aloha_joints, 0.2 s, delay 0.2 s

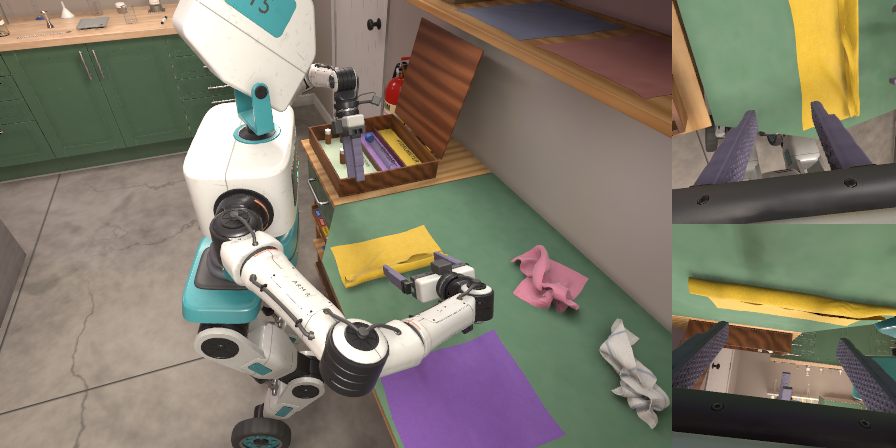R joints 88 54 -106 91 -25 65 -96, 422 -110 80, -25 84 -48, -96 -28 0, 128. L joints 85 75 -61 142 110 -81 85, 300 170 159, 12 -40 -91, 25 -87 42, 64. Torso joints 282. Base. Camera 215 -790 812, 2 75 -66, 100 -4 -1
[1.480, 1.304, -1.066, 2.474, 1.922, -1.410, 1.490, 0.50, 1.533, 0.951, -1.842, 1.584, -0.443, 1.126, -1.682, 1.00, 0.282, 0.000, 0.000, 0.000]

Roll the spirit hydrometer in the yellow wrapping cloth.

[1.482, 1.302, -1.065, 2.471, 1.925, -1.412, 1.490, 0.50, 1.508, 0.923, -1.863, 1.581, -0.373, 1.088, -1.739, 1.00, 0.281, 0.000, 0.000, 0.000]
